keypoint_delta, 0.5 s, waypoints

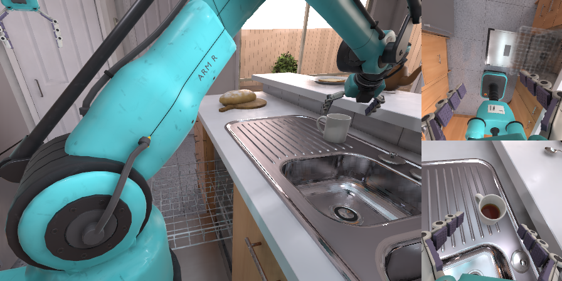R 461 212 687, 17 77 62, 96 0 -27, 116. L -562 -22 724, 0 100 0, 85 0 53, 116. Camera 1240, -1 40 91, 100 3 0

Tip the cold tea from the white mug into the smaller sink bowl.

R505522517 L500499499
